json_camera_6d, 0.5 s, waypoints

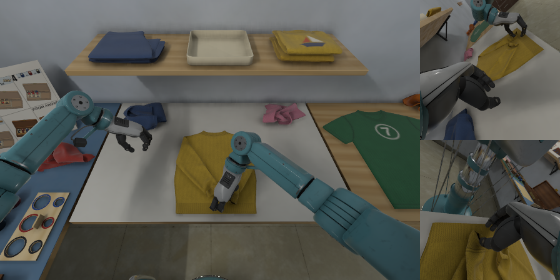R 49 205 638, 0 65 76, -64 59 -50, 29, tips 15 25 124, 21 69 125, 4 69 125. L -246 27 662, 0 64 76, -96 20 -17, 26, tips 15 -27 124, 21 -67 126, 4 -68 125. Base. Head 0 50. Camera 645, 0 -65 -76
{"right": {"position": [0.049, 0.205, 0.638], "rotation": [0.772, 0.480, -0.416, -0.635, 0.585, -0.504], "gripper": 0.029, "thumb": [0.015, 0.025, 0.124], "index": [0.021, 0.069, 0.125], "middle": [0.004, 0.069, 0.125]}, "left": {"position": [-0.246, 0.027, 0.662], "rotation": [0.265, 0.737, -0.622, -0.964, 0.205, -0.169], "gripper": 0.026, "thumb": [0.015, -0.027, 0.124], "index": [0.021, -0.067, 0.126], "middle": [0.004, -0.068, 0.125]}, "base": [0.000, 0.000, 0.000], "head": [-0.001, 0.867]}

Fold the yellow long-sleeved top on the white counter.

{"right": {"position": [-0.006, 0.160, 0.550], "rotation": [0.321, 0.725, -0.609, -0.947, 0.244, -0.209], "gripper": 0.029, "thumb": [0.015, 0.025, 0.124], "index": [0.021, 0.068, 0.125], "middle": [0.004, 0.069, 0.125]}, "left": {"position": [-0.247, 0.027, 0.662], "rotation": [0.265, 0.737, -0.622, -0.964, 0.205, -0.169], "gripper": 0.026, "thumb": [0.015, -0.027, 0.124], "index": [0.021, -0.067, 0.126], "middle": [0.004, -0.068, 0.125]}, "base": [0.000, 0.000, 0.000], "head": [-0.001, 0.864]}
